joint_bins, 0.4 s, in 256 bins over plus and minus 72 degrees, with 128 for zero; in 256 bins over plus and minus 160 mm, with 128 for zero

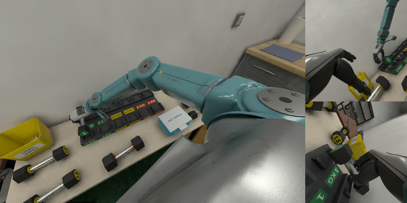R joints 83 11 -120 60 -22 1 87, 618 8 89, 46 10 -88, 24 94 23, 17, tips 16 29 125, 22 61 125, 4 62 125. L joints -22 59 -3 119 -2 11 50, 423 261 185, 61 -43 -67, -55 38 -74, 96, tips 15 12 123, 21 -106 124, 4 -106 125. Torso joints 368. Base. Head -43 49. Camera 107 -53 621, 48 -45 -75, -68 -73 0

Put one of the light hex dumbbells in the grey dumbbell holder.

127 127 128 127 128 128 128 7 127 128 128 128 128 128 128 128 128 128 128 128 128 128 128 128 255 128 128 128 128 128 128 128 128 128 128 128 128 128 128 128
